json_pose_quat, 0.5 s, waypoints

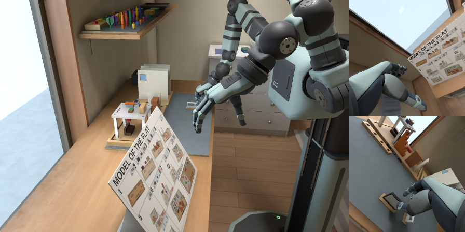R 318 -430 845, 0 0 -100, 97 -25 -1, 10, tips 13 23 104, 13 55 105, 5 37 63, -8 34 56. L 434 357 1160, 0 0 -100, -100 0 0, 81, tips 13 10 103, 18 -89 104, 3 -89 105, -11 -90 102. Base. Camera 582 888 1458, -8 -89 -46, -100 10 -1
{"right": {"position": [0.318, -0.430, 0.845], "rotation": [0.003, -0.790, -0.613, 0.001], "gripper": 0.010, "thumb": [0.013, 0.023, 0.104], "index": [0.013, 0.055, 0.105], "middle": [0.005, 0.037, 0.063], "ring": [-0.008, 0.034, 0.056]}, "left": {"position": [0.434, 0.357, 1.160], "rotation": [0.001, 0.707, -0.707, -0.001], "gripper": 0.081, "thumb": [0.013, 0.010, 0.103], "index": [0.018, -0.089, 0.104], "middle": [0.003, -0.089, 0.105], "ring": [-0.011, -0.090, 0.102]}, "base": [0.000, 0.000, 0.000]}

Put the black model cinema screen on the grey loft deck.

{"right": {"position": [0.318, -0.430, 0.823], "gripper": 0.009, "thumb": [0.013, 0.025, 0.104], "index": [0.013, 0.053, 0.105], "middle": [0.006, 0.036, 0.063]}, "left": {"position": [0.433, 0.356, 1.161]}}
